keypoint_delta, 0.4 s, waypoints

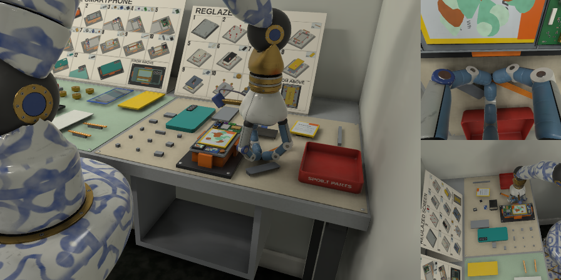R 111 317 600, 4 100 5, 77 -6 64, 5, tips 0 -8 132, 11 5 132, -11 5 132. Base. Camera 324, 1 42 91, 100 -3 0

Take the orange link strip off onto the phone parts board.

R500504500505500504496501497t500502499i498498499m502499499 B500500500
